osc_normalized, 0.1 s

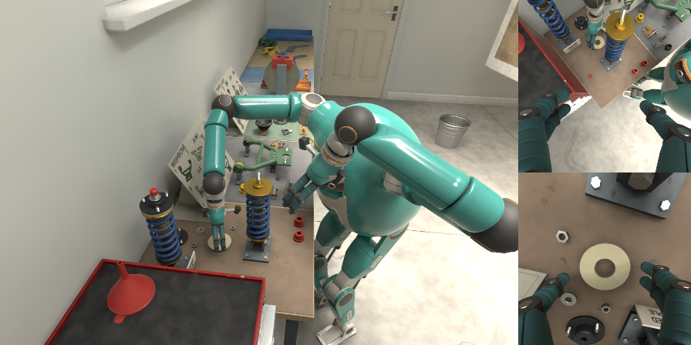R 517 -98 42, 0 0 -100, 27 96 0, 101, tips 0 -60 145, 12 59 147, -12 59 146. L 380 211 410, 10 -36 -93, -97 -26 0, 100, tips 0 60 145, 12 -57 147, -12 -57 147. Base. Camera 741 686 895, -36 -73 -58, -90 44 0

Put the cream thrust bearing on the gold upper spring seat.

[0.000, 0.002, -0.045, 0.000, 0.000, 0.000, -0.61, 0.000, 0.000, 0.000, 0.000, 0.000, 0.000, 0.000, 0.000, 0.000, 0.000, 0.000, 0.000, 0.000, 0.000, 0.000, -0.59, 0.000, 0.000, 0.000, 0.000, 0.000, 0.000, 0.000, 0.000, 0.000, 0.000, 0.000, 0.000]
